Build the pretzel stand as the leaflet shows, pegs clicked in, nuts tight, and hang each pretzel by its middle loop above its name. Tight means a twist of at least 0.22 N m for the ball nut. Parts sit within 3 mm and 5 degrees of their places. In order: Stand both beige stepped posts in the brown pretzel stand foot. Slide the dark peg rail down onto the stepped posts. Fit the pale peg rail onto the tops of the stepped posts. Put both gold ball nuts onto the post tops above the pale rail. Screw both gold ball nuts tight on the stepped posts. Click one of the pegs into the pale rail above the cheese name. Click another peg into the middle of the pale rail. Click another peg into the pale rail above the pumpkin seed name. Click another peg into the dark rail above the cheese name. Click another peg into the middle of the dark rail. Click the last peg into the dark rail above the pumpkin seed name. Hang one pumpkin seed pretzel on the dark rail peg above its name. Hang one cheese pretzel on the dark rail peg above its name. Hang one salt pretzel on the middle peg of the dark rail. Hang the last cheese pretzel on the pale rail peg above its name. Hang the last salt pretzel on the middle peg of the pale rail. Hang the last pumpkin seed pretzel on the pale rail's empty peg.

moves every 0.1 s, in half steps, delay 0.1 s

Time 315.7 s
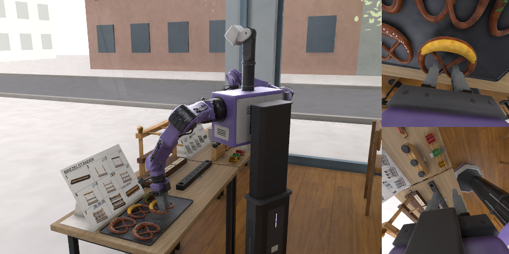C515 R564612778500600500580500440034e643586774 L469690609518598491540501591033e493576566

L488490657499504511500
L491496661502504514500
L497498662504504518500
L501498662508504524500
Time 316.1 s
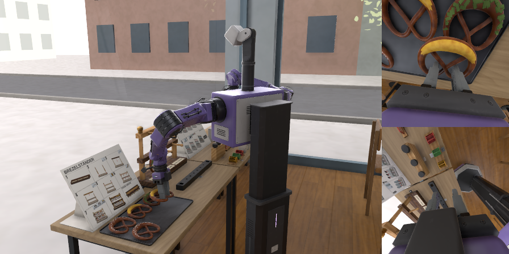C515 R564612779500600500580500440034e643586774 L467688634512599489543505590033e477583574

L506496662512504530500
L512494663516504535500
L517490663520504539500
L523488664524504541500e419510679
